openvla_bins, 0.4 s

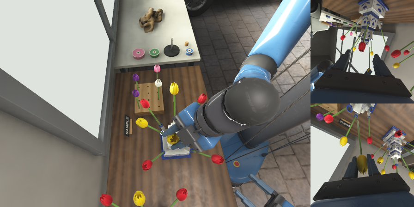R 46 94 416, -47 44 76, 57 81 -11, 29. L 313 285 533, -63 -57 53, -75 61 -24, 67. Base. Camera 1618, -7 -48 -87

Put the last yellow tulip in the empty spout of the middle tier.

157 174 137 137 133 127 73 128 128 128 128 128 128 183 128 128 128
